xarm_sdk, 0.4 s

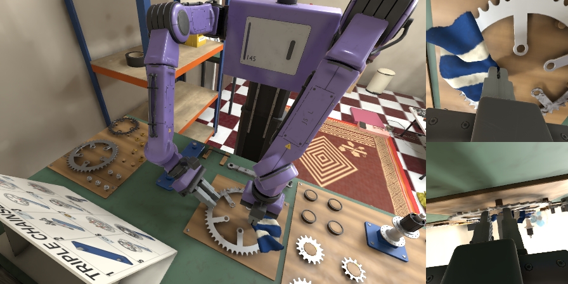R 524 -10 31, -1 82 -57, -100 -2 0, 18. L 520 118 28, 0 0 -100, 2 -100 0, 3. Base. Camera 840 99 546, -70 -28 -65, -43 90 8
right.set_servo_cartesian([524.5, -9.7, 31.2, -179.6, 55.0, -88.7])
right.set_gripper_position(162)
left.set_servo_cartesian([520.1, 118.3, 27.6, -180.0, 0.0, 1.2])
left.set_gripper_position(25)
base.move(0.0, 0.0, 0.0)

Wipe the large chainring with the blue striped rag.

right.set_servo_cartesian([524.3, -9.4, 26.8, -180.0, 54.4, -89.2])
left.set_servo_cartesian([516.4, 171.3, 25.8, -180.0, 0.1, 1.2])
left.set_gripper_position(46)
